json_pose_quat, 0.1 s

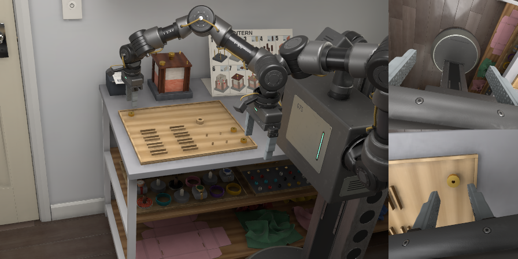R 555 -599 78, 0 0 -100, 17 -99 0, 44. L 370 112 307, 0 0 -100, 0 -100 0, 110. Base. Camera 933 1040 982, -32 -79 -52, -94 33 8
{"right": {"position": [0.555, -0.599, 0.078], "rotation": [0.000, 0.996, 0.086, 0.001], "gripper": 0.044}, "left": {"position": [0.370, 0.112, 0.307], "rotation": [0.001, 1.000, 0.000, 0.000], "gripper": 0.110}, "base": [0.000, 0.000, 0.000]}

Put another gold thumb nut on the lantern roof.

{"right": {"position": [0.555, -0.599, 0.062]}}
